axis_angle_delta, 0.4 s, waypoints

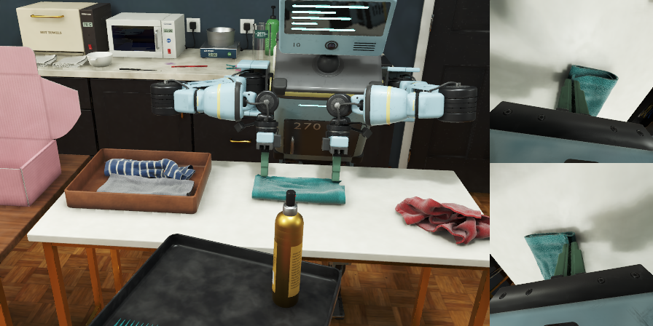R 410 -178 838, 30 0 -95, -95 0 -30, 3. L 418 31 839, 30 0 -95, 95 0 30, 3. Base. Camera 1700 -99 1477, -90 -10 -43, -11 99 1

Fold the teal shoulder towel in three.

right position: -0.1 0.0 -0.1; rotation: -0.12 0.99 -0.03 0.4; gripper: 0.3
left position: -0.1 0.0 -0.1; rotation: -0.02 1.00 0.03 0.1; gripper: 0.4
base: 0.0 0.0 0.0
